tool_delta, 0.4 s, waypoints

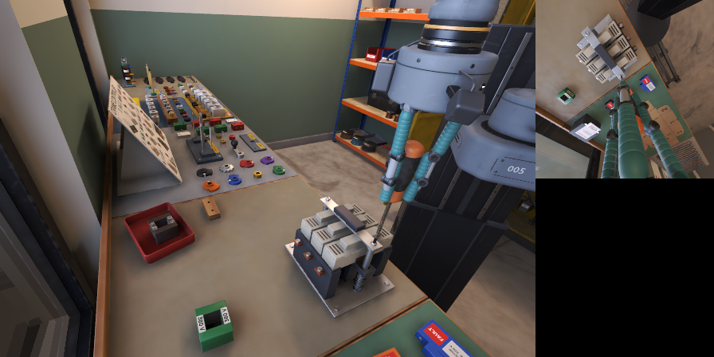R 212 228 339, 1 100 2, 85 -2 53, 29. Base. Camera 1345, 2 54 84, 100 -4 0

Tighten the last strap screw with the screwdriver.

R502502488499500493490 B500500500
